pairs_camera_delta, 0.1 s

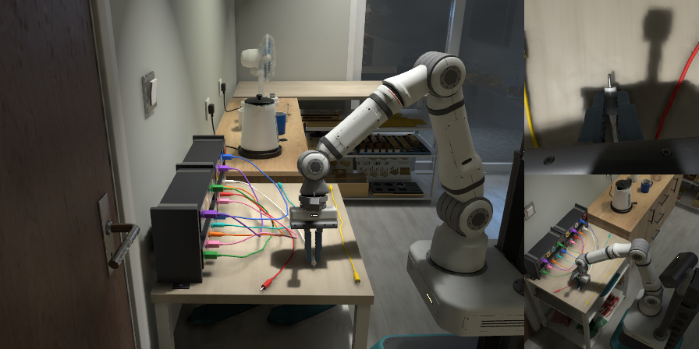R 125 200 1144, 2 99 11, -100 2 -1, 11. Base. Camera 624, -1 -93 -36

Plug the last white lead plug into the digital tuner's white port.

position x=-9 y=-39 z=-2 rotation rx=+0.1 ry=+7.5 rz=+2.9 grip=-11
